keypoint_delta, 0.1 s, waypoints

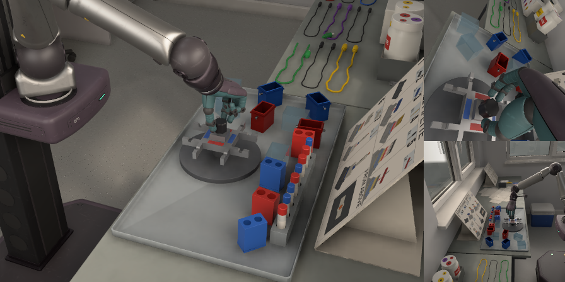R 14 672 1023, 0 100 0, 61 0 79, 36, tips 15 21 124, 24 72 125, 6 72 125, -10 40 66, -22 39 60. Base. Camera 778, 0 58 82, 100 1 0

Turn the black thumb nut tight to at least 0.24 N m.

R500502499542500485455500516t500500500i500500500m500500500r500500500l500500500 B500500500
